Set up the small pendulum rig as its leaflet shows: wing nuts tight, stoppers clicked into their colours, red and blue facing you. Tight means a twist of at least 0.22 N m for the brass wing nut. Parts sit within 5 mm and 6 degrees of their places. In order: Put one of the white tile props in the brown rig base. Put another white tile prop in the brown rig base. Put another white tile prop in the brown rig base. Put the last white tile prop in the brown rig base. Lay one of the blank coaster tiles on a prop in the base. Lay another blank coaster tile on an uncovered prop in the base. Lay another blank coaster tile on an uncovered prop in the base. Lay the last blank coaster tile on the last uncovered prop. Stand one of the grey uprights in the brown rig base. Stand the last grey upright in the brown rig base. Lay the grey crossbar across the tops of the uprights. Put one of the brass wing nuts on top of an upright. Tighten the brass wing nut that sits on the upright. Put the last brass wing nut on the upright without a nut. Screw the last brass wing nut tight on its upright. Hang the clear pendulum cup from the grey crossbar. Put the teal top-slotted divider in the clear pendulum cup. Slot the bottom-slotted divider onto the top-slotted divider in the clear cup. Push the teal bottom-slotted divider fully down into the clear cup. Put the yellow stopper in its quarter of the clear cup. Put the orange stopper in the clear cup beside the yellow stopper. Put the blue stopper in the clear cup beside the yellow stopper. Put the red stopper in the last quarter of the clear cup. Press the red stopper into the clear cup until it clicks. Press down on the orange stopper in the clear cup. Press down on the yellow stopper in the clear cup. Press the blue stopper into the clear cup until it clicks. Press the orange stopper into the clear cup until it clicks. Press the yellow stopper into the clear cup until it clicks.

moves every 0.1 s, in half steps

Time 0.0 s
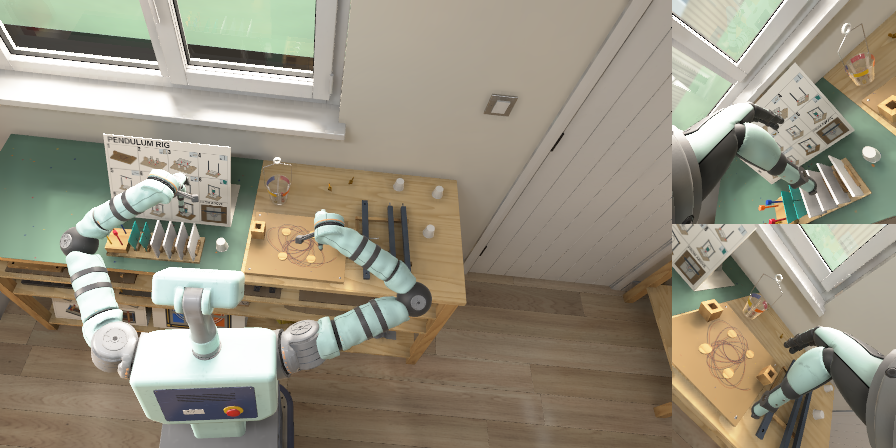C558 R507805434500600500494500600081t513490603i518589604m503590605e568787374 L405796456500600500506500400081t513510603i518411604m503410605e346789408

R500496498 L497498496
B501496502
L500496498 B502487506
L504496499 B505475512
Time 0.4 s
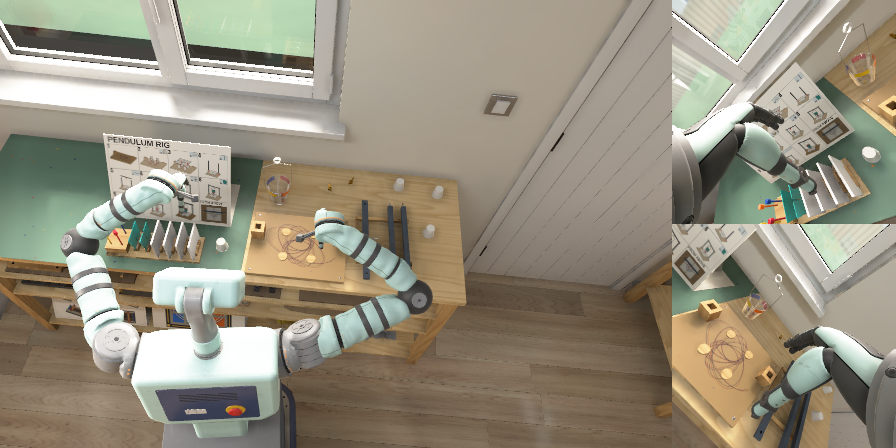C558 R507804435501600500493500600081t513490603i518589604m503590605e570787376 L406796456500600500507500400081t513510603i518411604m503410605e348789408

R510502499 B507464518
B509454523
B511446527
B513441529
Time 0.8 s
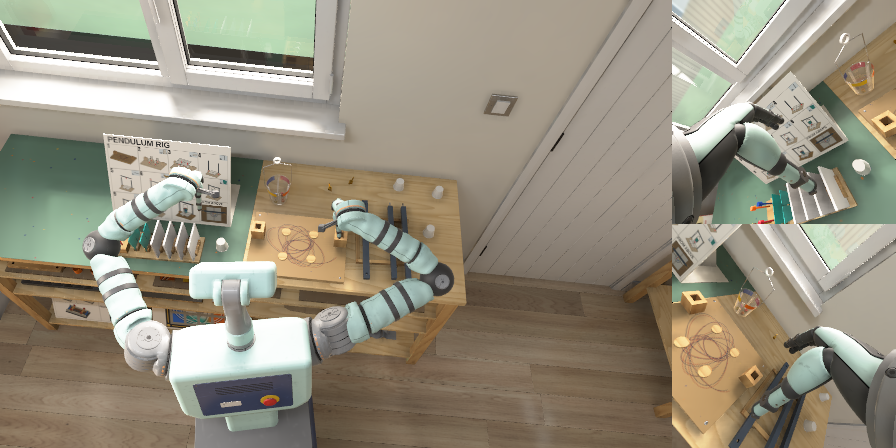C558 R521805446500600500486500599081t513490603i518589604m503590605e585787390 L418796459500600500514500401081t513510603i518411604m503410605e361789407

B513439530
B513439530
B512442529
B510449526
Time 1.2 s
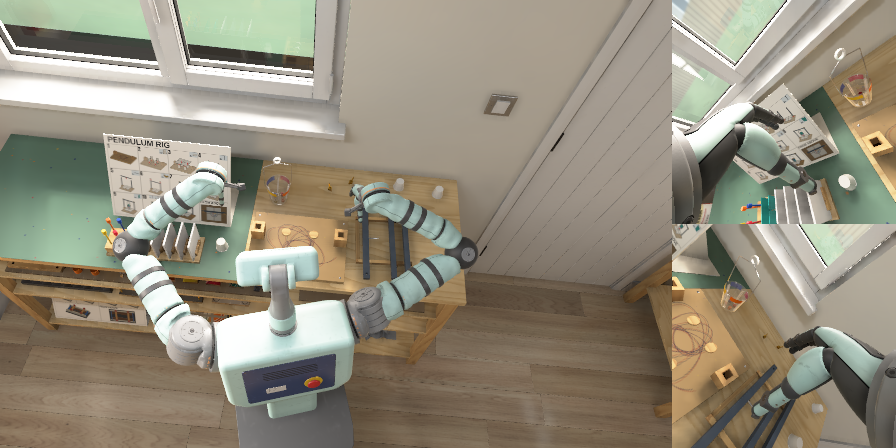C558 R536805461500600500477500597081t513490603i518589604m503590605e604787410 L432796464499600500523500403081t513510603i518411604m503410605e380789406

B509456522
B507466517
B504478511
hold
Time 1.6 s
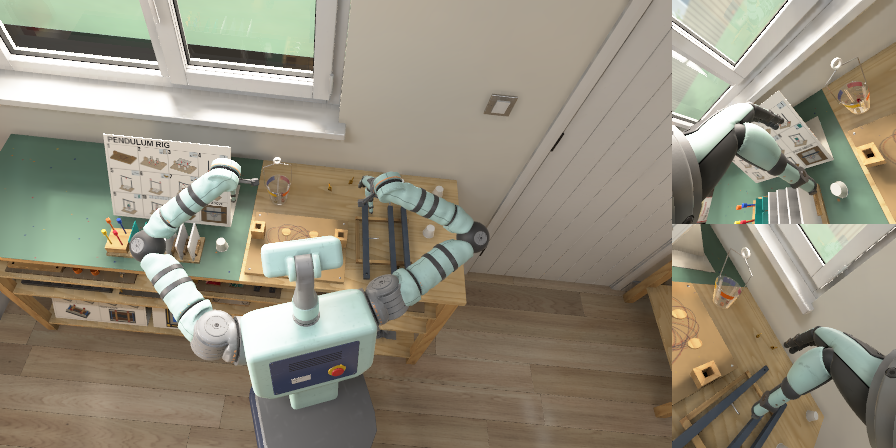C558 R542805468500600500472500596081t513490603i518589604m503590605e614787423 L438797467499600500528500404081t513510603i518411604m503410605e390789407

hold
hold
hold
hold
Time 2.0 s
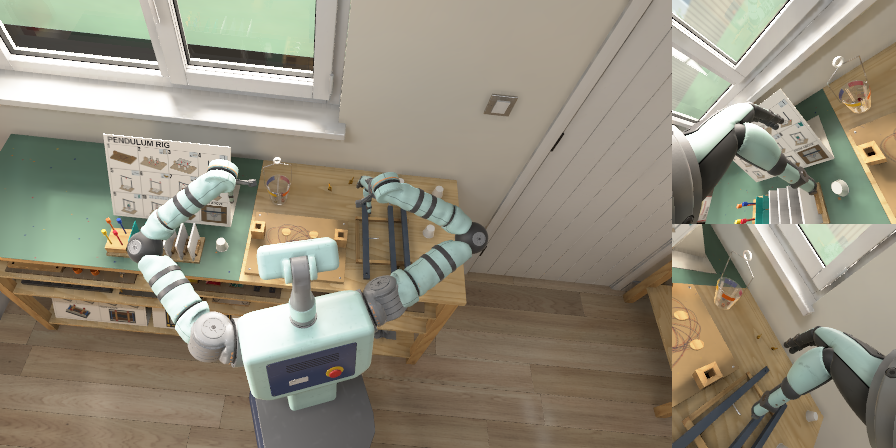C558 R541804467500600500473500596081t513490603i518589604m503590605e614787423 L437796466500600500527500404081t513510603i518411604m503410605e390789407

hold
hold
hold
hold
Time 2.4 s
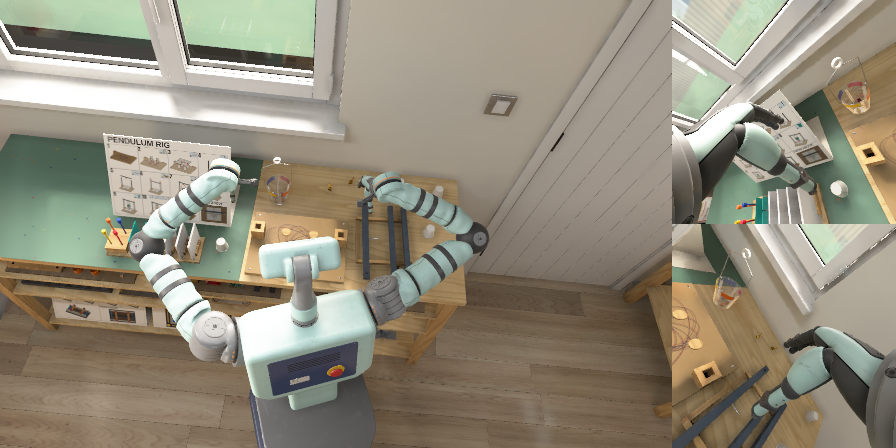C558 R541805468500600500473500596081t513490603i518589604m503590605e614787423 L438796466500600500527500404081t513510603i518411604m503410605e390789407

hold
hold
Ri501500500m501500500
Ri502500500m502500500
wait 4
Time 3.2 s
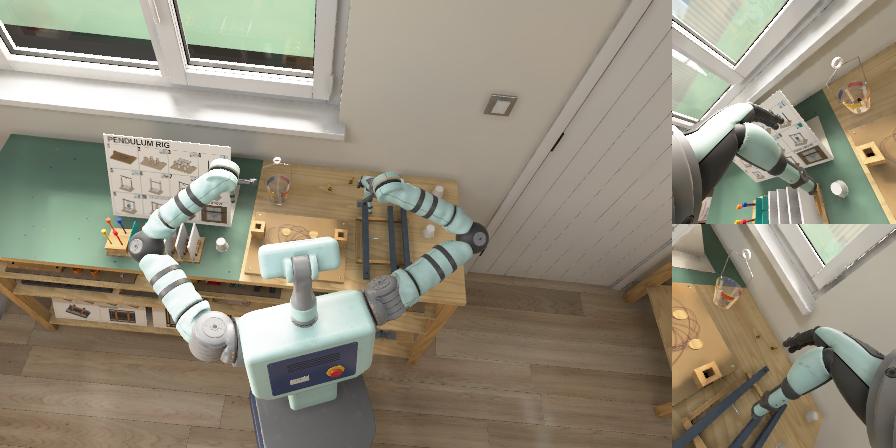C558 R541805468500600500473500596081t513490603i520589604m505590605e614787423 L437796466500600500527500404081t513510603i518411604m503410605e390789407

hold
R527484516500508500500t500504501i500492501m500495500
R556474538500514500500t500510501i500487501m500489500
R574488548500512500500t500512501i500487500m500488500
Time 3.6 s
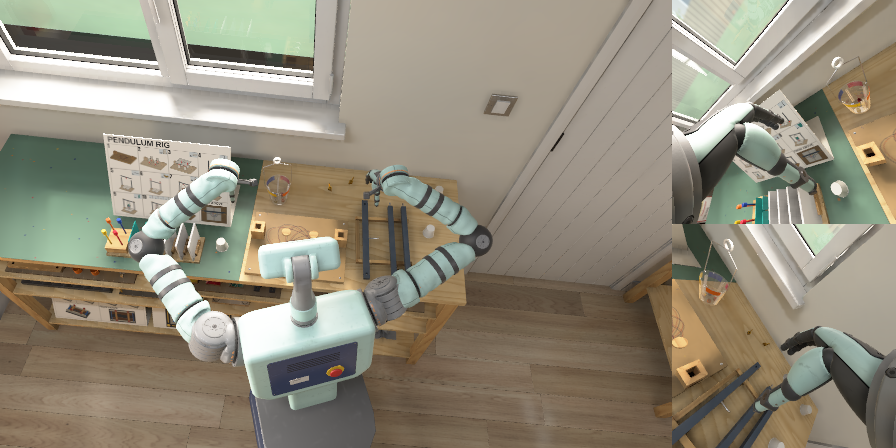C558 R549802473500600499479500598071t513497605i520578605m505582605e616785420 L437796466500600500527500404081t513510603i518411604m503410605e390789407

R578512549502510500500t500512500i500495500m500488500e519484453
R576526550502508500500t500504500i500495500m500495500e515502467
R576532550502508498500t500505500m500495500e514544496
R576538550502508498500t500509500i500494500m500496500
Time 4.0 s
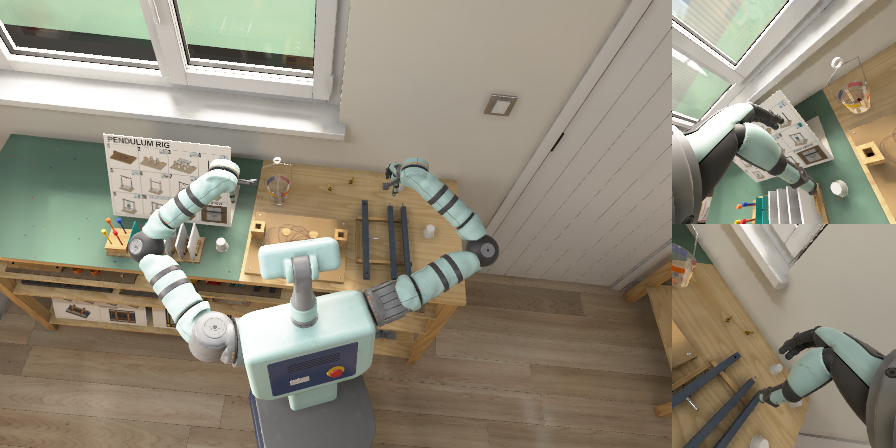C558 R566808485500600500485500599054t513505605i520572605m505573605e620787413 L437796466500600500527500404081t513510603i518411604m503410605e390789407

R576540550500508500500t500502500i500499500m500498500
R576542548500508500500t500508500i500496500m500495500
R573542546502506498500t500498500i500502500m500501500
R571542546502506498500m500501500e496556515
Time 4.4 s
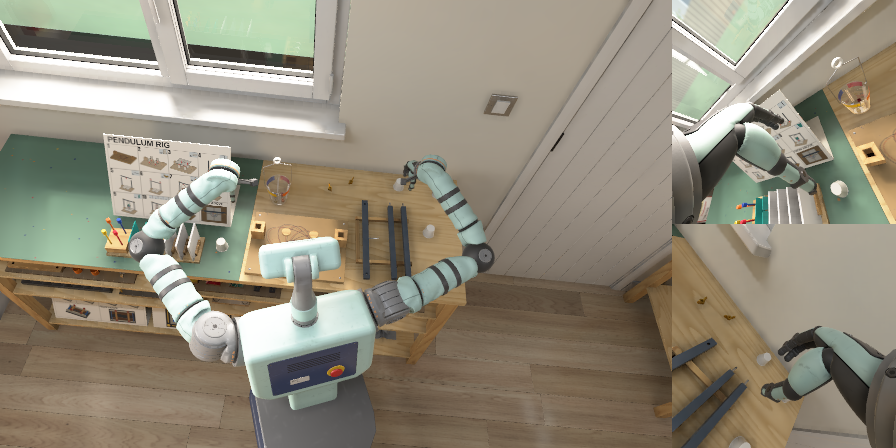C558 R582818497499600499489500599048t513510605i520570605m505570605e621799414 L438796466500600500527500404081t513510603i518411604m503410605e390789407

R569544546502506498500
R569548546502506498500
R569548546502506498500
R567548547502506498500
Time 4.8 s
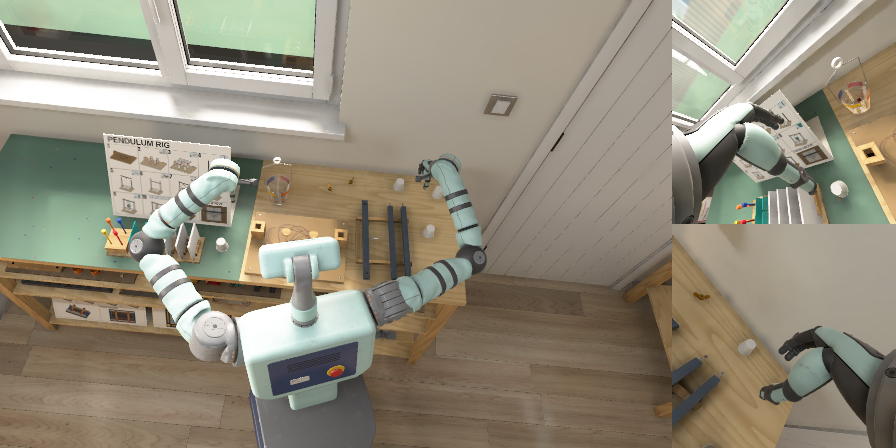C558 R598828508499600499494501600052t513507605i520572605m505571605e620809418 L438796466500600500527500404081t513510603i518411604m503410605e390789407

R566550547502508498500
R565554545502508498500
R563556543502506498500
R561558542502508498500
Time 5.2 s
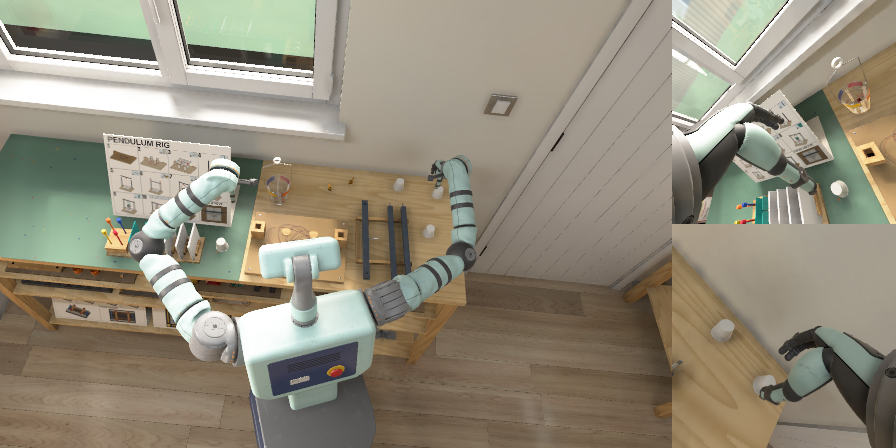C558 R613841518499600499499501600052t513507605i520572605m505571605e615816424 L438796466500600500527500404081t513510603i518411604m503410605e390789407

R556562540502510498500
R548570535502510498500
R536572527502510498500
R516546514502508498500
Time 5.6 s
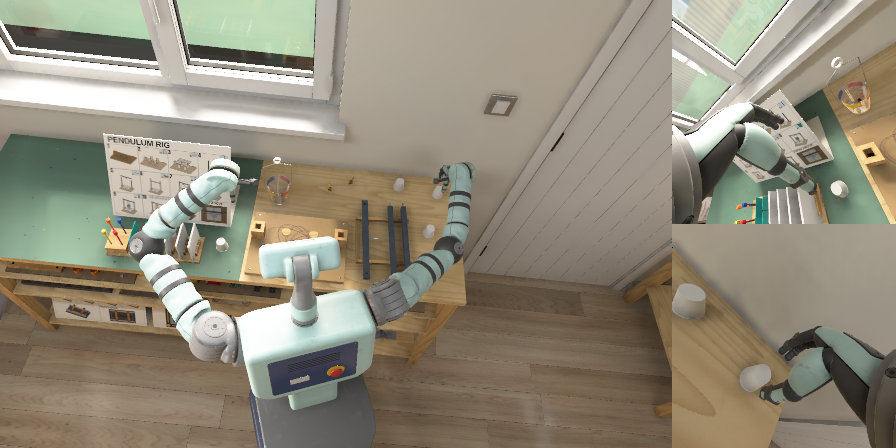C558 R623857526499600499506501600052t513507605i520572605m505572605e607821431 L438796467500600500527500404081t513510603i518411604m503410605e390789407

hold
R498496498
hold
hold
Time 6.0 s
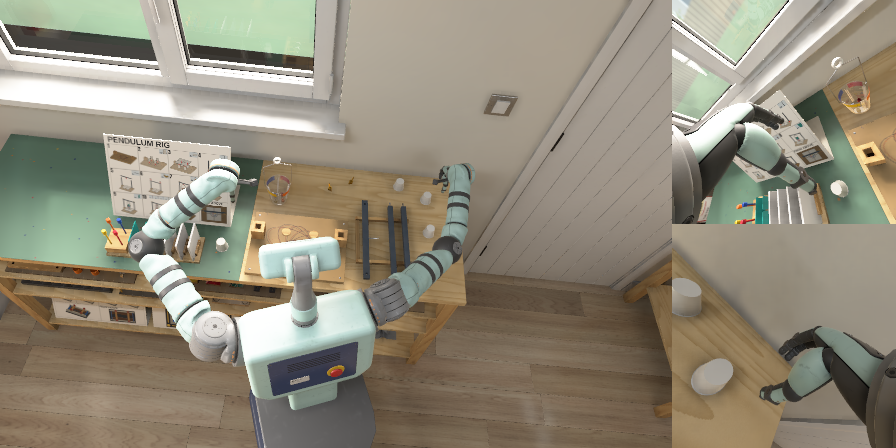C558 R624857526500600500507500600052t513507605i520572605m505572605e607821432 L438796466500600500527500404081t513510603i518411604m503410605e390789407

hold
R497496496
R493494493
R473484482
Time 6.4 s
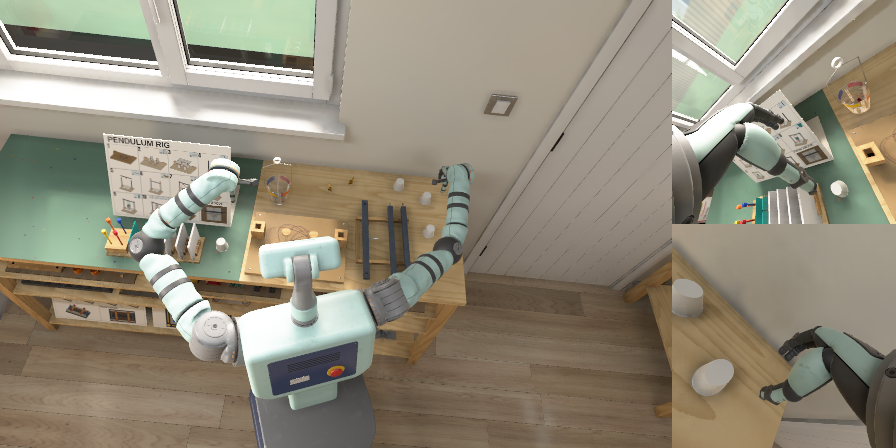C558 R622857526500600500507500600052t513507605i520572605m505572605e607822431 L438796467500600500527500404081t513510603i518411604m503410605e390789407

R453480467
R442494460
R444510460
R464510475
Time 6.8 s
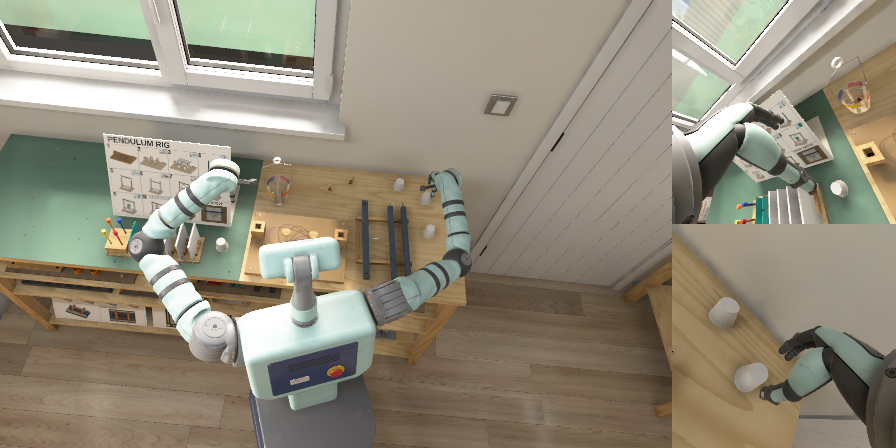C558 R611857518501600500507500600052t513507605i520572605m505571605e614824422 L438796466500600500527500404081t513510603i518411604m503410605e390789407

R486502490
hold
hold
hold
hold
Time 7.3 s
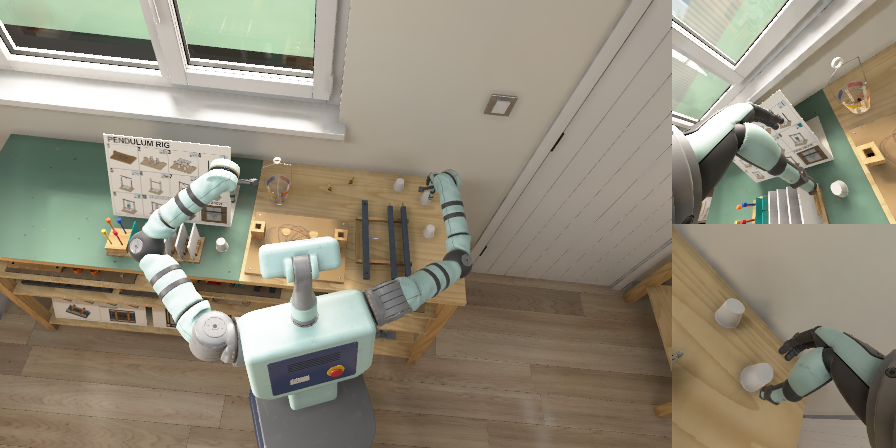C558 R611857518500600500507500600052t513507605i520572605m505572605e614824422 L438796466500600500527500404081t513510603i518411604m503410605e390789407

hold
R499494496
R499492496
R497492496
hold
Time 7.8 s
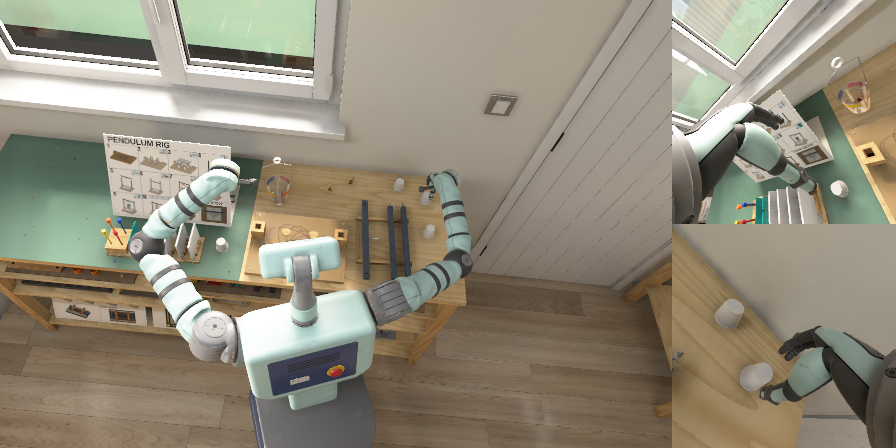C558 R610857518500600500507500600052t513507605i520572605m505572605e614824421 L438796466500600500527500404081t513510603i518411604m503410605e390789407

hold
R497514496
R495534497502500500500
R496538499
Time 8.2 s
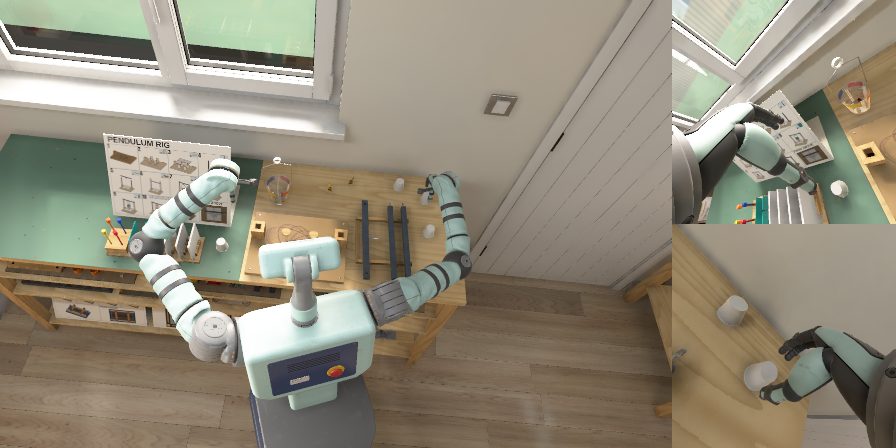C558 R610861517500600500507500600052t513507605i520572605m505572605e614826421 L438796466500600500527500404081t513510603i518411604m503410605e390789407

R498534498
R497532496
R497528496
R497516496
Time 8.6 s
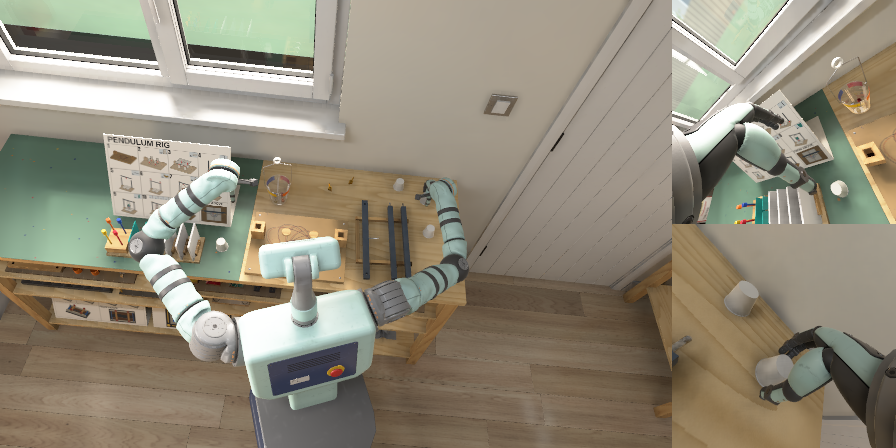C558 R610869518500600500507500600052t513507605i520572605m505572605e613830420 L438796466500600500527500404081t513510603i518411604m503410605e390789407

hold
hold
Rt500502500i500497500m500497500
Rt500504500i500495500m500495500
Rt500505500m500495500
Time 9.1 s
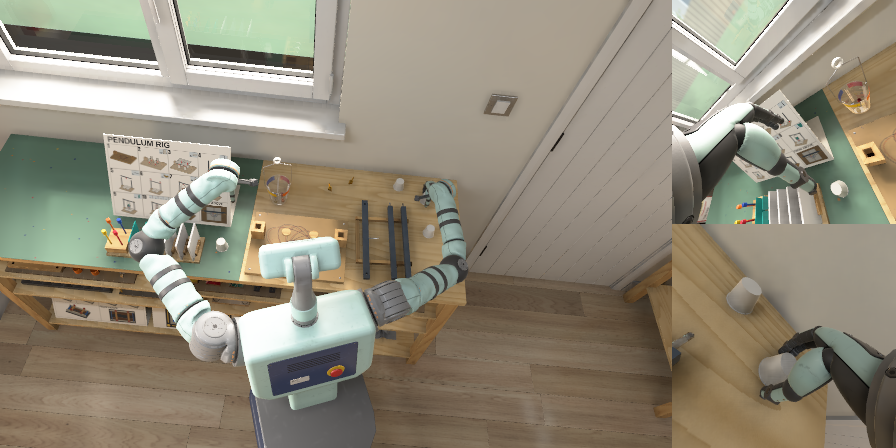C558 R610870517500600500507499600048t513509605i520569605m505569605e613830420 L438796466500600500527500404081t513510603i518411604m503410605e390789407

Rt500504500i500495500m500495500
Rt500504500i500495500m500495500
Rt500504500i500495500m500495500
Rt500504500i500495500m500495500
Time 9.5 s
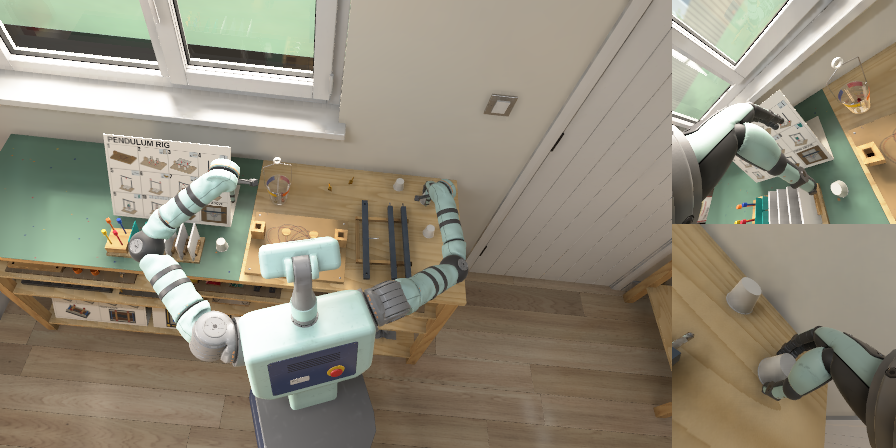C558 R610870517500600501507499600036t513514605i520563605m505563605e613830420 L438796466500600500527500404081t513510603i518411604m503410605e390789407

Rt500504500i500495500m500495500
Rt499500500i500495500m500497500
Rt500504499i500499499m500499499
Rt501509498i500498499m500498498
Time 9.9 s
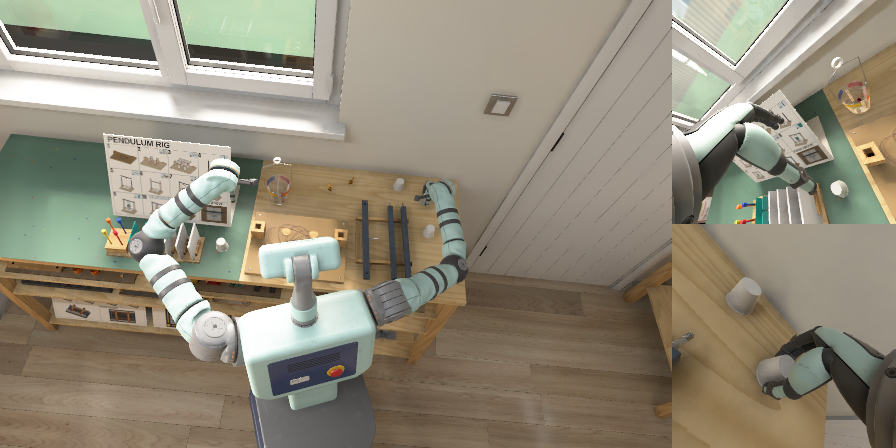C558 R610870517500600501507499600033t512514605i520560605m505560606e613830420 L438796466500600500527500404081t513510603i518411604m503410605e390789407

Rt501513497i500497499m500496498
Rt501511498i499495499m500495499
Ri499494499m500494499
hold
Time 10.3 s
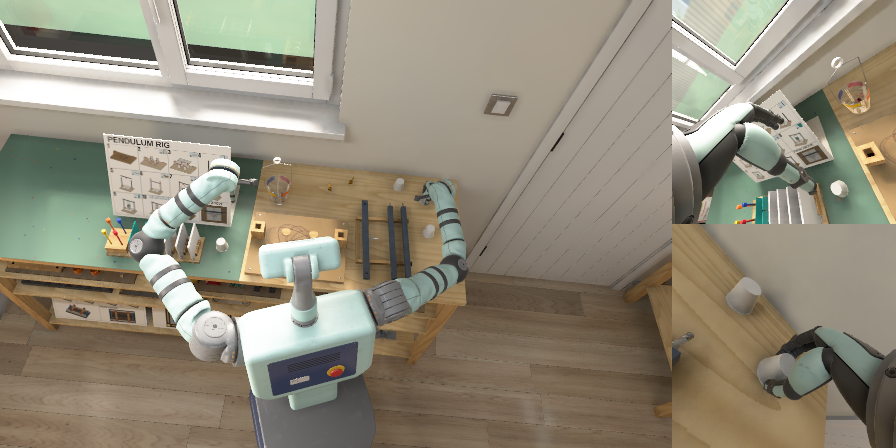C558 R610870517500600501507499600031t513517604i520561605m505560605e613830420 L438796466500600500527500404081t513510603i518411604m503410605e390789407

hold
R500474498
R495450497
R478436491
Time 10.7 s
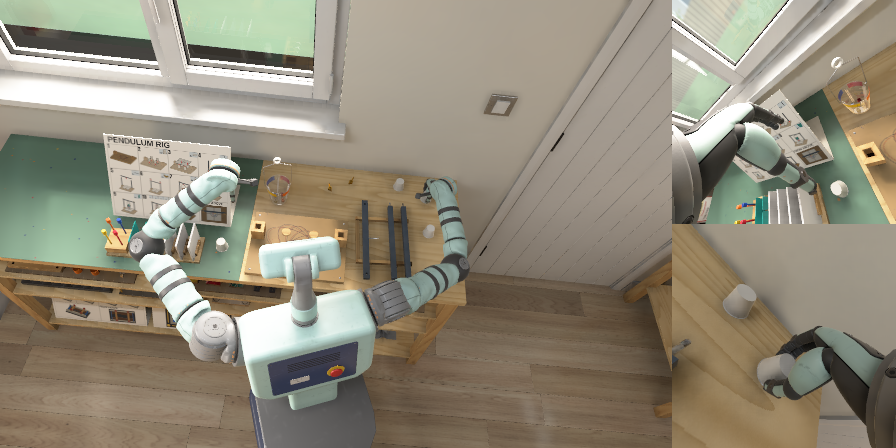C558 R609865517500600501507499600031t513516604i520561605m505560605e613828420 L438796467500600500527500404081t513510603i518411604m503410605e390789407

R461432483
R436444475e506486499
R414458468
R406468465
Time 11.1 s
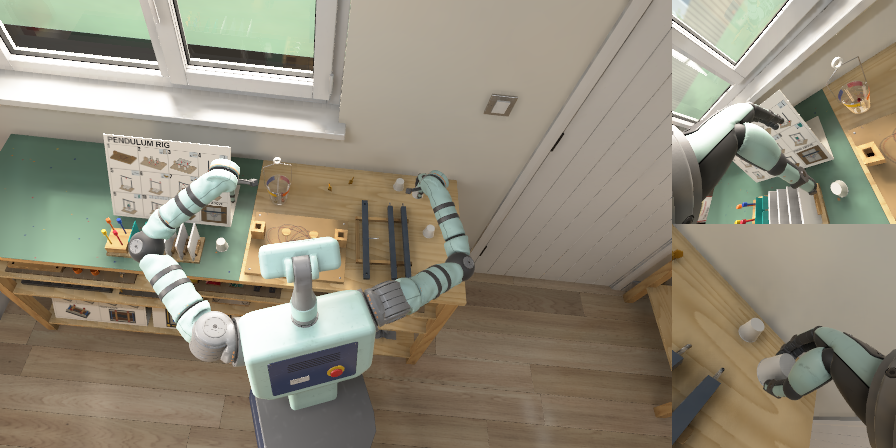C558 R596854513501600501507499600031t513516604i520561605m505560605e616824419 L438796466500600500527500404081t513510603i518411604m503410605e390789407

R404476466
R402482466
R400484464
R400486464
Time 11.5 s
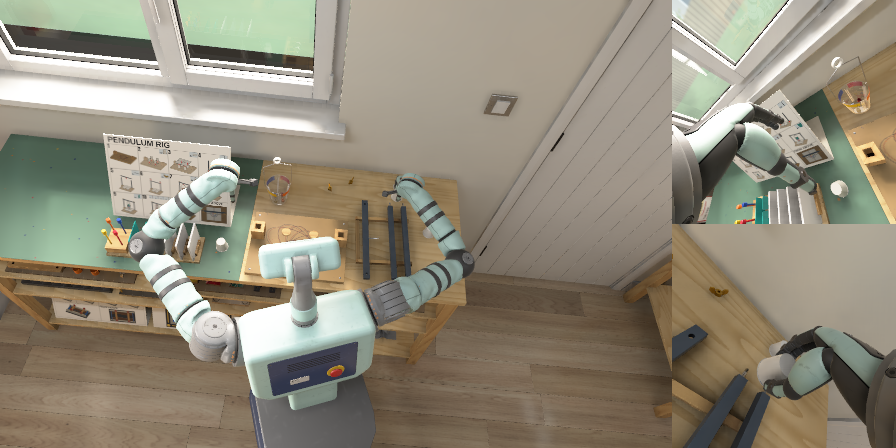C558 R575850506501600501507499600031t513516604i520561605m505560605e615822421 L438796466500600500527500404081t513510603i518411604m503410605e390789407

R400490464e472512532
R400490464e465516537
R400490464
R400494464
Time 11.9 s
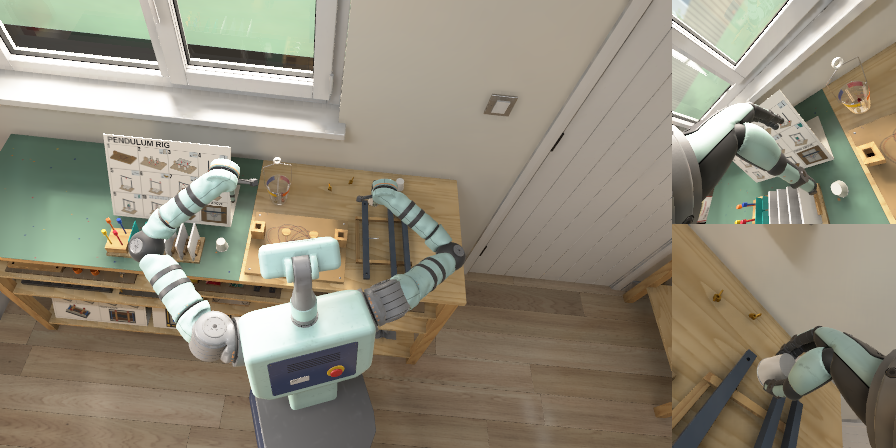C558 R553848498501600501507499600031t513516604i520561605m505560605e608824429 L438796466500600500527500404081t513510603i518411604m503410605e390789407

R400494464
R400494464
R402496464
R402498466
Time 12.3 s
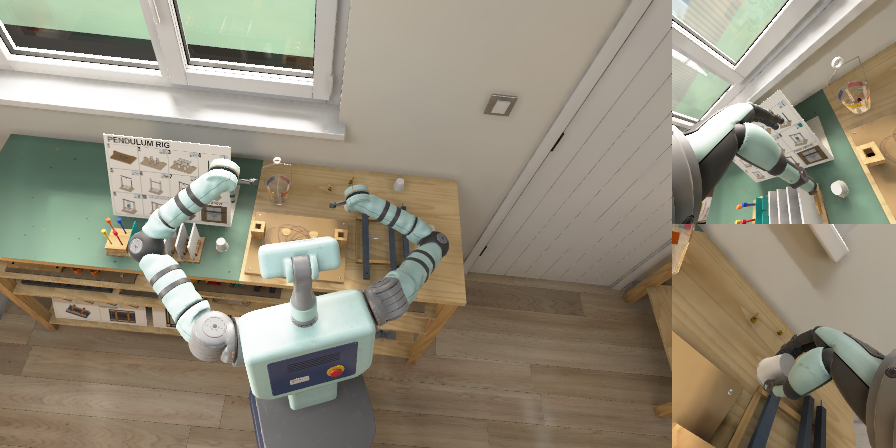C558 R532848491501600501507499600031t513516604i520561605m505560605e597825439 L437796466500600500527500404081t513510603i518411604m503410605e390789407

R402500466e424514546
R402502464e419514542
R402504464e417508538
R402506464e414502533
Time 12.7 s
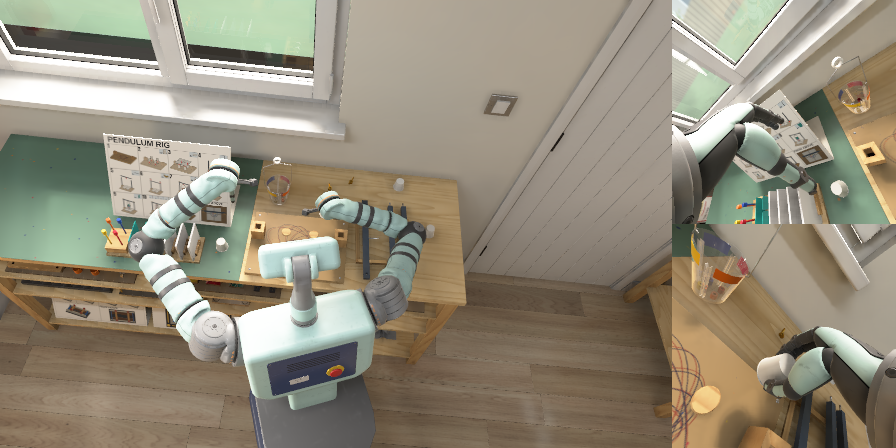C558 R510850483501600501507499600031t513516604i520561605m505560605e579827449 L437796466500600500527500404081t513510603i518411604m503410605e390789407

R402508464e411502527
R404512466e410506519
R406520465e413512511
R416536468e421526499
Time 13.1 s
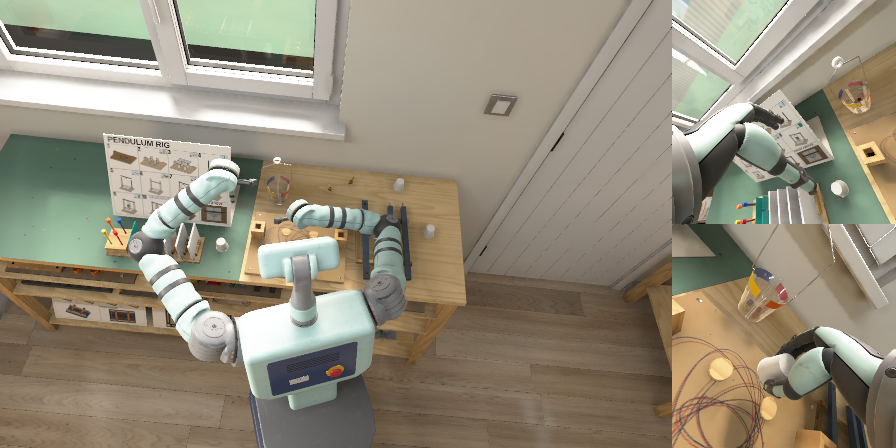C558 R488853476501600501507499600031t513516604i520561605m505560605e559827453 L437796466500600500527500404081t513510603i518411604m503410605e390789407

R431546474
R461532483
hold
R501498496
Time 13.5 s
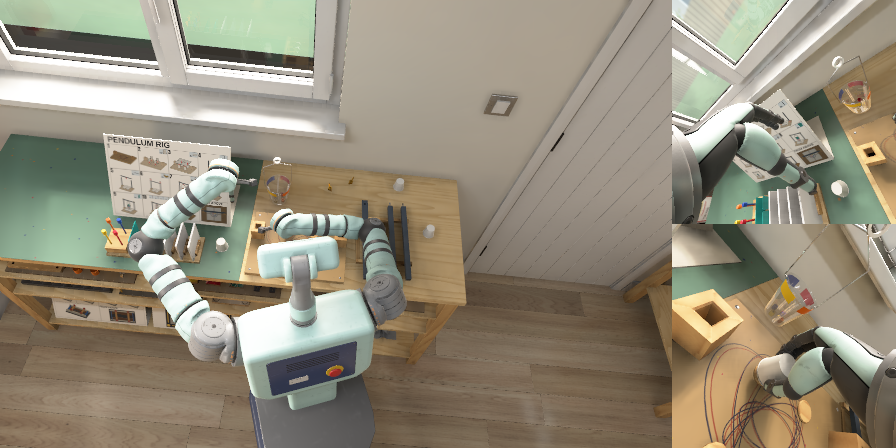C558 R479861473501600501507499600031t513516604i520561605m505560605e550831452 L437796466500600500527500404081t513510603i518411604m503410605e390789407

hold
hold
hold
hold
hold
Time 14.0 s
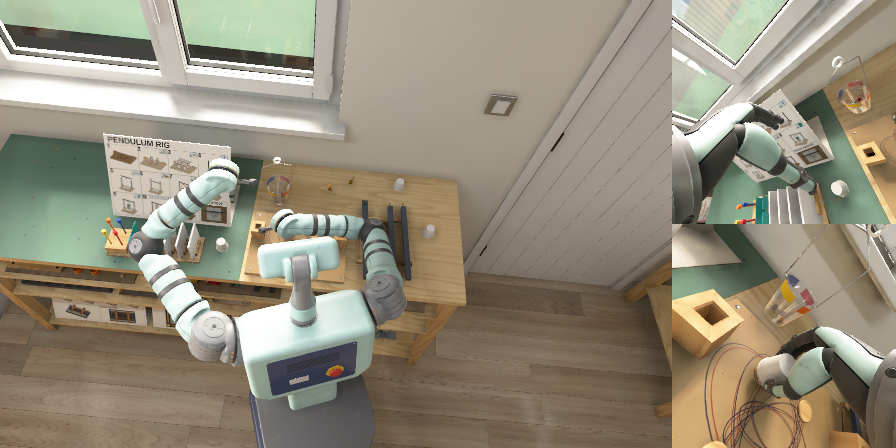C558 R479861473500600501507499600031t513516604i520561605m505560605e550831452 L437796466500600500527500404081t513510603i518411604m503410605e390789407

R504498499
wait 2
R502496498
hold
R502498498
R500506498
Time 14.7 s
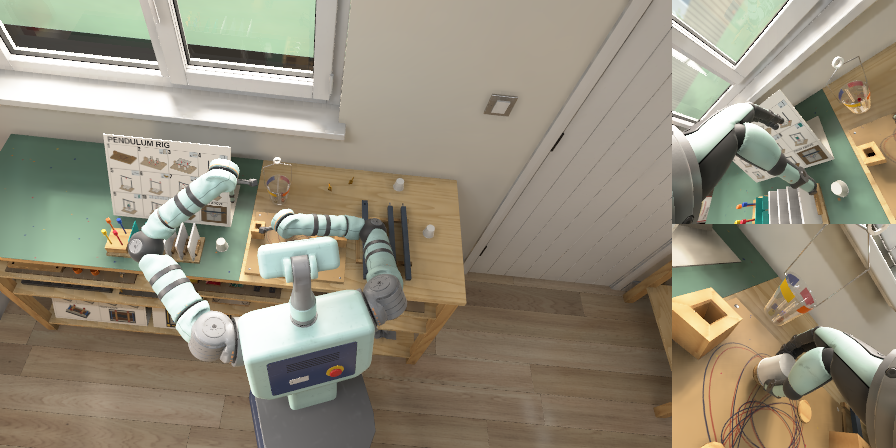C558 R479861473500600501507499600031t513516604i520561605m505560605e551832452 L437796466500600500527500404081t513510603i518411604m503410605e390789407

R498516500502500500500
R500518500
R500514498
hold
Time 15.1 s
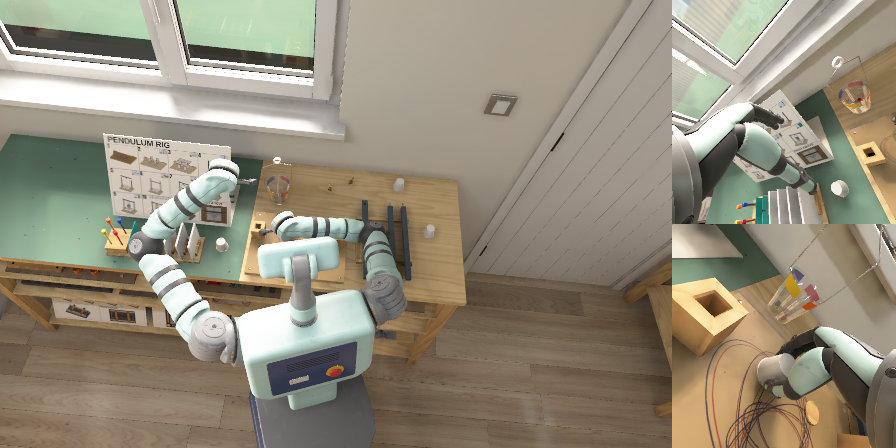C558 R479865473501600501507499600031t513516604i520561605m505560605e551834451 L437796466500600500527500404081t513510603i518411604m503410605e390789407

Rt500508499i500496499m500496499
Rt500503500i500499500m500499500
R502496498t500499500i500501500m500501500
Rt500499500i500502500m500501500
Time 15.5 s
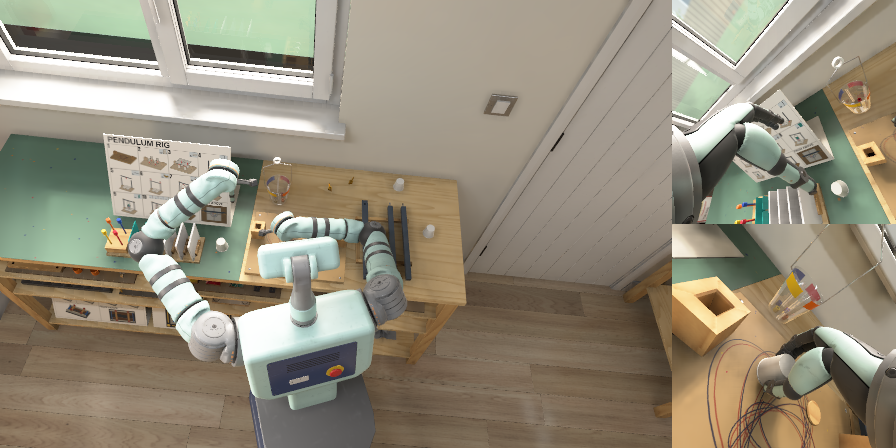C558 R479865473501600501507499600033t513515604i520561605m505561605e551834451 L437796466500600500527500404081t513510603i518411604m503410605e390789407

Rt500498500i500502500m500502500
Rt500498500i500502500m500503500
Rt500495500i500505500m500507500
Rt500494500i500507500m500508500
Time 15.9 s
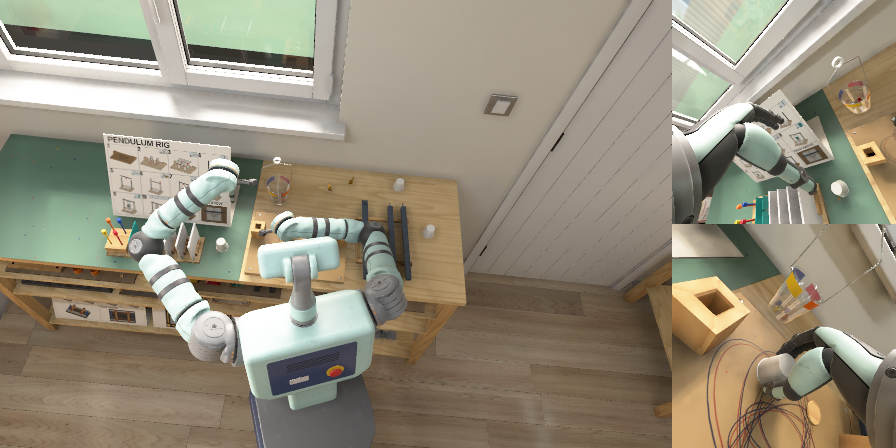C558 R479865473501600501507499600039t513512604i520564605m505565606e551834451 L437796466500600500527500404081t513510603i518411604m503410605e390789407

Ri500506500
hold
Rt500499500
hold
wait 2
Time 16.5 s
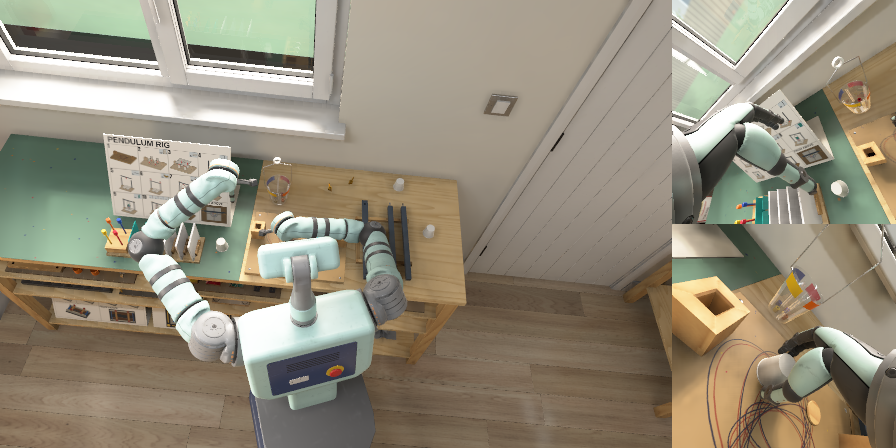C558 R479865473501600501507499600050t513508604i520570605m505570605e551834451 L437796466500600500527500404081t513510603i518411604m503410605e390789407

R502466498
R506436497t500499500i500501500m500501500
R528428498e524430525
R557430500i500501500e557406528
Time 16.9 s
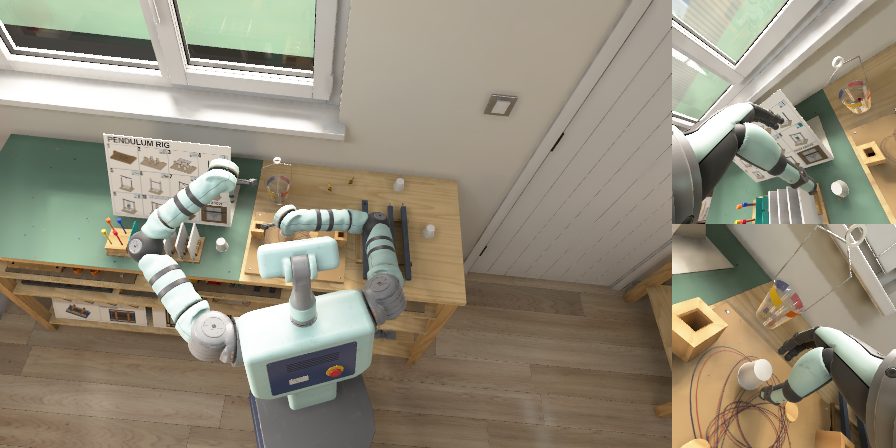C558 R483853473500600502507498600051t513507604i520571605m505571605e553826454 L437796466500600500527500404081t513510603i518411604m503410605e390789407

R583444502e581428512
R600464504e596468492
R606476505e602488479
R606482505e603496469
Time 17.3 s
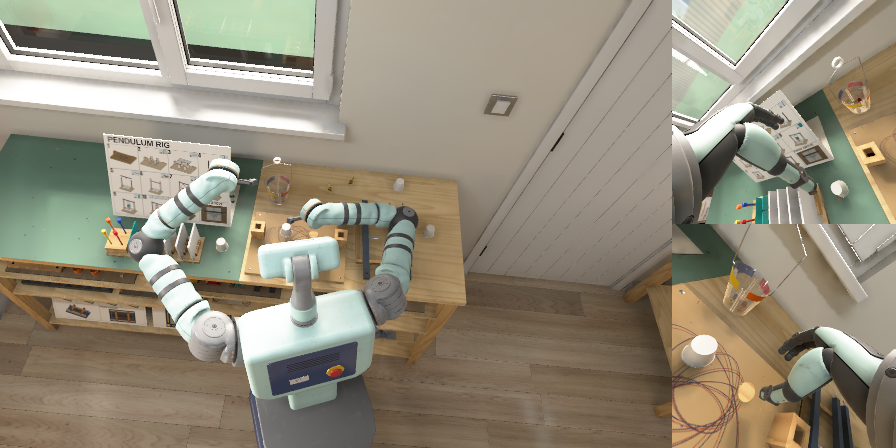C558 R504846475500600502507498600052t513507604i520571605m505571605e573815454 L437796466500600500527500404081t513510603i518411604m503410605e390789407

R606486505498500498500e601500461
R608490504
R608494504
R606492505e591502432
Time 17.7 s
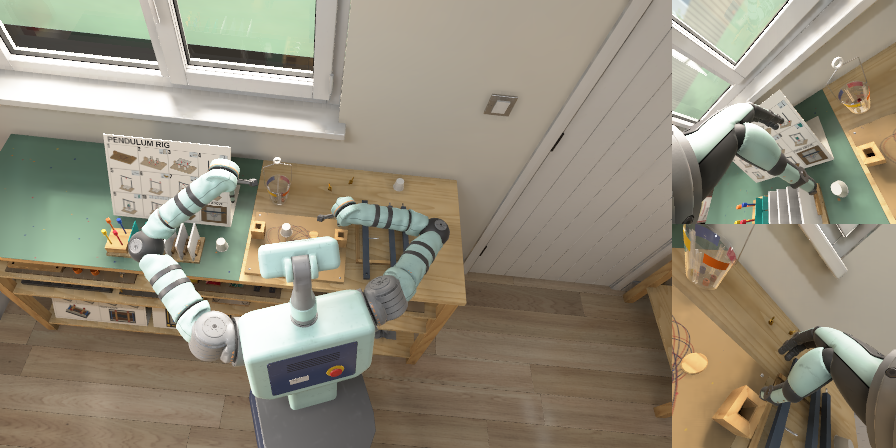C558 R527844476500600501506499600052t513507604i520571605m505571605e596814443 L437796466500600500527500404081t513510603i518411604m503410605e390789407

R606494505e586498425
R608498504e583478417
R606500505e574460414
R606500505500502500500e566446410
